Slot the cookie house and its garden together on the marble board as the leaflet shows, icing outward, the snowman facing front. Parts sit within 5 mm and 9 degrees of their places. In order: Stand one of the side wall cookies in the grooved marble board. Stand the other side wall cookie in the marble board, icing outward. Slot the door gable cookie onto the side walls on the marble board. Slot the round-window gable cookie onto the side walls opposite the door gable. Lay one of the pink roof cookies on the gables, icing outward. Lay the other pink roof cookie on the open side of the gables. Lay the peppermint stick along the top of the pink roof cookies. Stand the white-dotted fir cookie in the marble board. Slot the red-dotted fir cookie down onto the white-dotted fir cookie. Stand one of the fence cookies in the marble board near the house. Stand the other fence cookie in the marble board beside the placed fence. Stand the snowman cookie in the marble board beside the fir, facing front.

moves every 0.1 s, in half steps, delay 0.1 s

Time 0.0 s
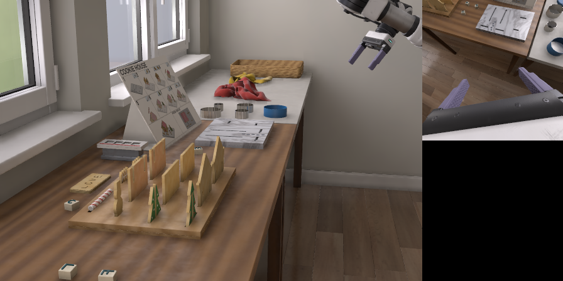C515 R627567748440577480464496593110e606506691

hold
R500494500
R500480500e500482500
R500464500e500464500
R500456500e500456500
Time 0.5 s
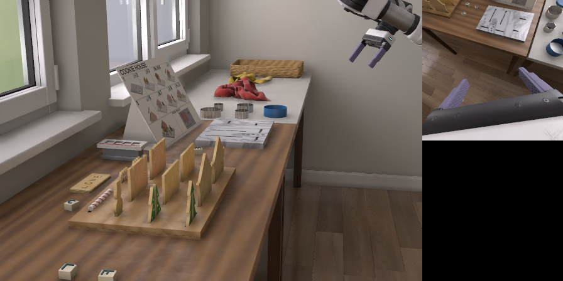C515 R627562748440577480464496593110e606502691

R500460500e500458500
R500470500e499464502
R500486500
hold
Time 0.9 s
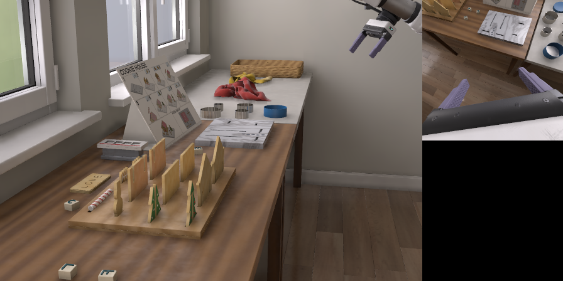C515 R627556748440577480464496593110e606495691

hold
hold
hold
hold
R499502502503498499500
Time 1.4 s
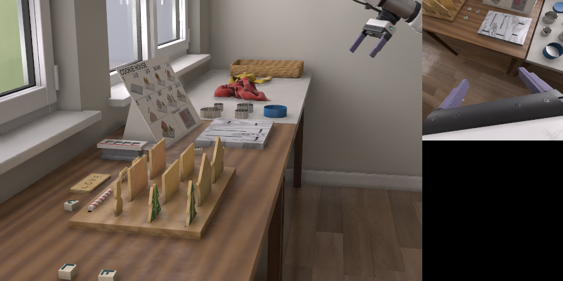C515 R627556748440577480464496593110e606495691

R498504506507498497500
R500508512509496496500e498504496
R500512514515492495500e500502493
R498516518519490493500e500504486
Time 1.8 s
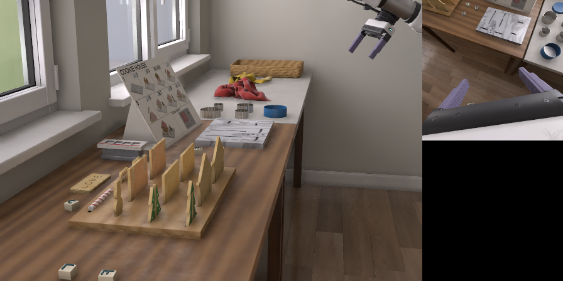C515 R627558750443580483460490591110e606496690

R497518524523490491500e497510482
R495520530528486489500e498512480
R495520535531484489500e497512475
R494518539535482487500e498516473
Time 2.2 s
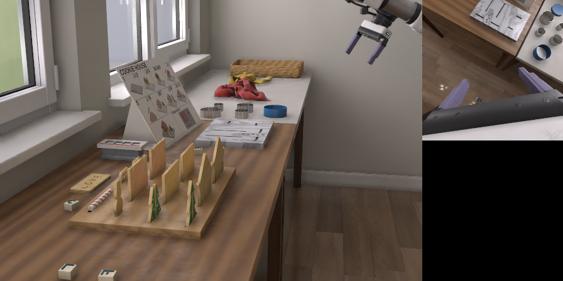C515 R626562756450586494450476583110e605498685

R494518543540480485500e499518468
R490516548544478483500e500522467
R487510554545478481500e500520462
R485506557548476481500e500522460
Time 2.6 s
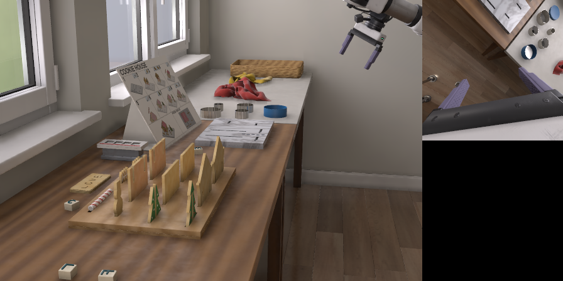C515 R624565766460590514434460564110e605502679

R481500559552474478500e504524457
R478492560554474475500e506526454
R474484559557474474500e508528450
R470476559558474473500e508530450
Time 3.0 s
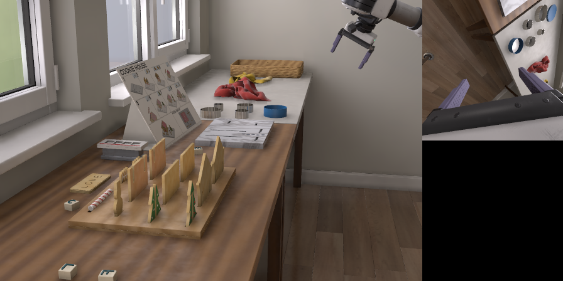C515 R619564779469585542417454532110e606507670

R465466556560474469500e512530448
R462456549563476469500e516532446
R460446541564478467500e518536442
R456438531565480465500e520538442
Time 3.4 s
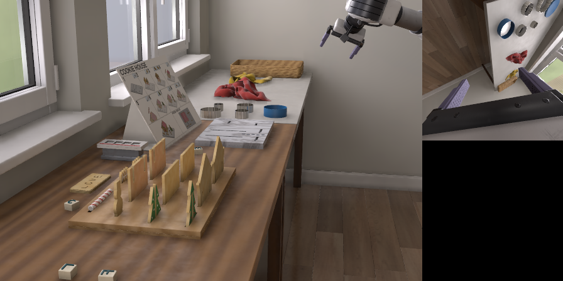C515 R611555790476565572405469497110e609514659

R457432520565484465500e524538447
R460426507562490466500e527540443
R461422494562494466500e530540446
R464420479562500466500e535540442
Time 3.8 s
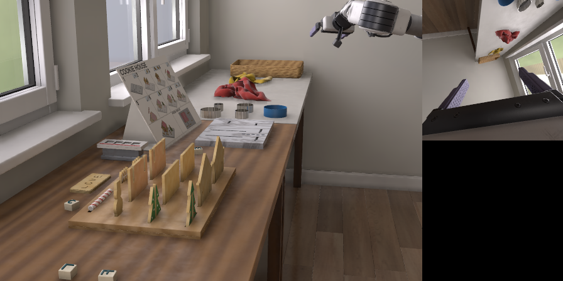C515 R602540792481532593402500480110e615522647

R470420465561506468500e537544445
R479422451557510470500
R489428439553516472500e542546449
R494436435546522491500e539536458
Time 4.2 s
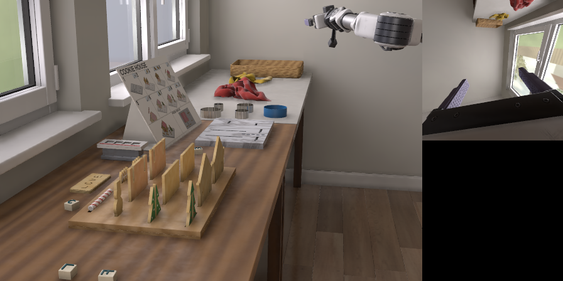C515 R597523782490494599404528493110e623530636

R500460448528520523500e524532477
R502484471511514550500e508524491
R502502485502510560500e498516499
R500518488496510562500
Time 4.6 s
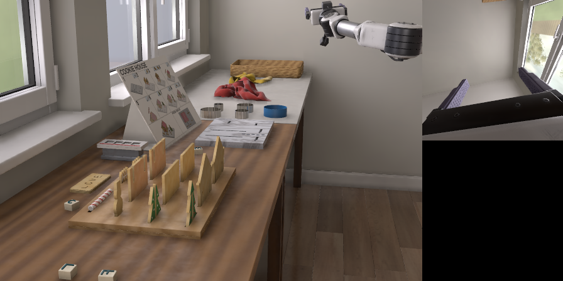C515 R597518774507482598400500507110e626535633

R497532486492508561500
R494544484486508560500e497514501
R486556481480508558500
R469572473473506554500
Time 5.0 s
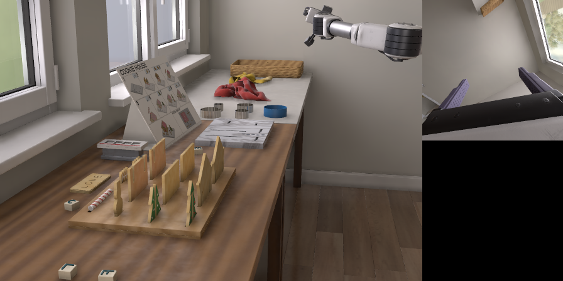C515 R596527771518497598410459515110e626535633

R446596447458504544500
R418622398438498530500e520500484
R394638342419490515500e531500474
R379644288405478504500e541460474
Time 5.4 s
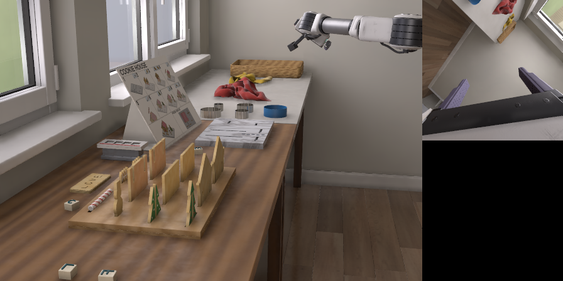C515 R580551751515541590421450536110e631530630

R392620249401472496500e544424479
R416586226401464491500e543424485
R439552205403456488500e545424489
R465516193405448485500e545428493
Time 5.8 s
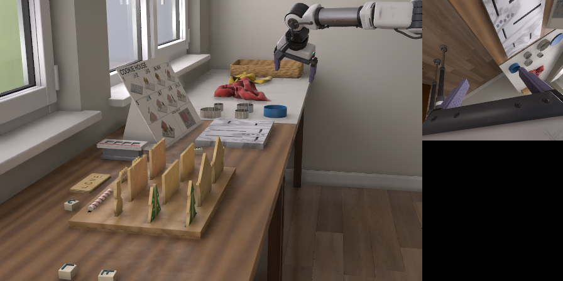C515 R562571693502590544409483539110e640515626

R496480194409442482500e544432497
R526448206414438483500e542436501
R552420225418436483500e540440504
R574396253423436484500e535444508
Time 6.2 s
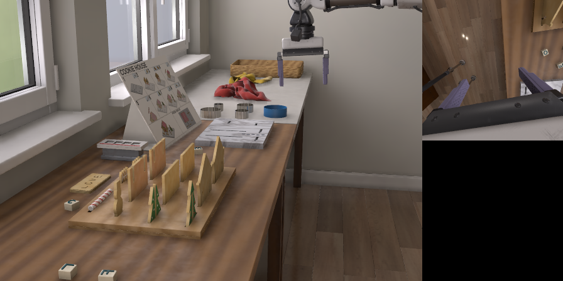C515 R566562630509598485400509497110e650502625

R590382287427436484500e531450510
R591386331435442487500e524458511
R570410379444456491500e513472509
R528456435455480493500e494492506
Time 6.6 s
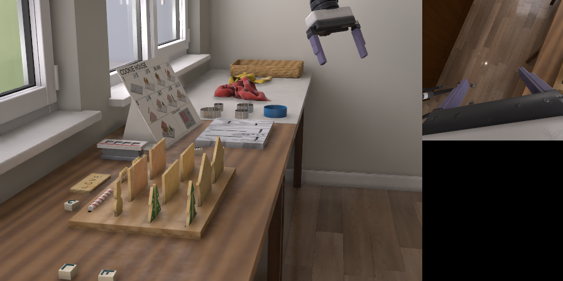C515 R584539593532580450412506453110e655493627

R476510485468504494500e473514504
R440550523477524495500e460528503
R425566543483532496500e457534504
R431564549489532498500e462532504
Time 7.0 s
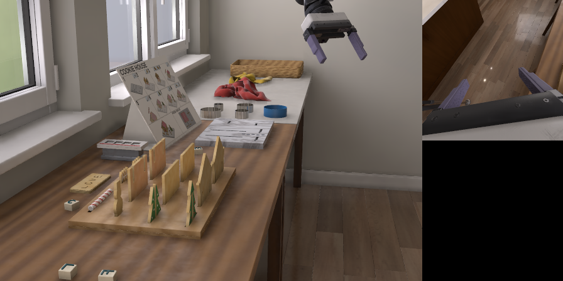C515 R575546594528568432407501462110e648498628

R442554546494528498500e469528504
R453546541496524500500e473522504
R462536533496520500500e479518503
R474526526497514501500
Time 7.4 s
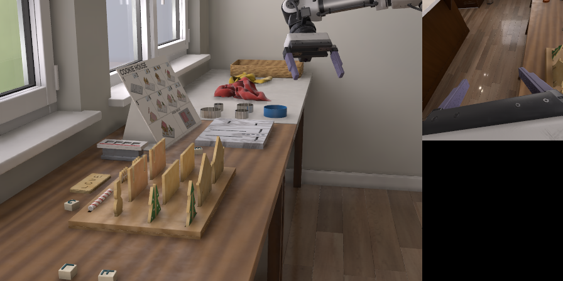C515 R565556603516565425402500479110e642503629

R485514516498508499500
R493506507500504500500
hold
hold
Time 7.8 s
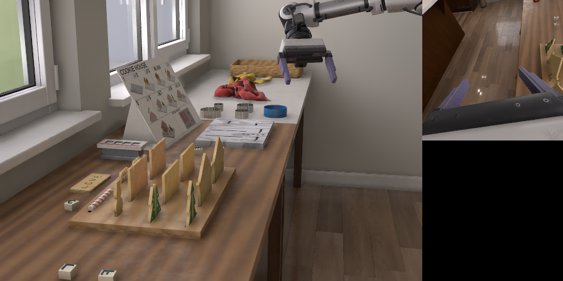C515 R562558605513564424401500483110e641504629

hold
hold
B502503499
B506507496
B509511494
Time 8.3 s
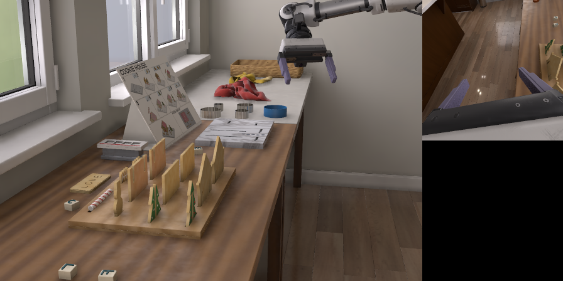C515 R561558605512564424401500484110e640504628

B513515492
B516519490
B519523488
B522527486
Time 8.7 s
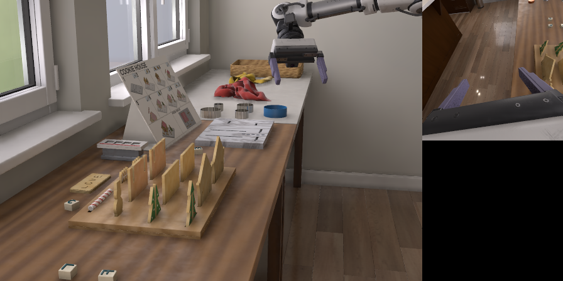C515 R553558601510564424401500487110e632504622

B525530484
B528533483
B530535481
B532537480
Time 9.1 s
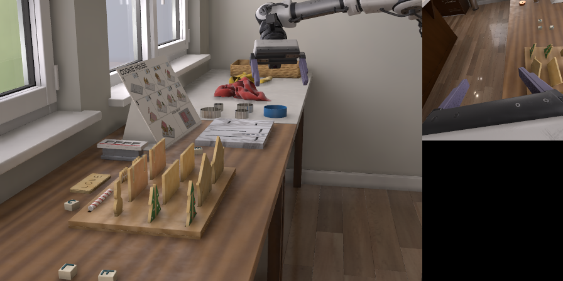C515 R538558596506564424400500492110e619504613

B534539479
B535541478
B536543477
B537544477
